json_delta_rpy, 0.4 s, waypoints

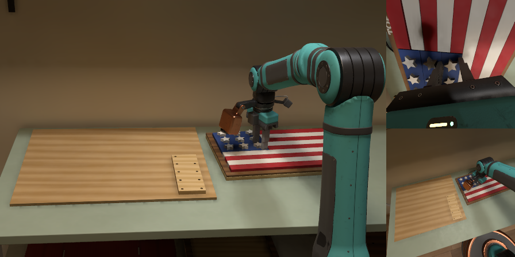R 674 222 42, 2 -3 -100, -78 -63 0, 37. Camera -910 201 823, 89 14 -43, 17 -98 5

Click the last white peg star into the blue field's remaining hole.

{"arm": {"position": {"x": -0.8, "y": -0.5, "z": 13.0}, "rotation": {"roll": 0.1, "pitch": 0.1, "yaw": 0.0}, "grip": 0.42}}
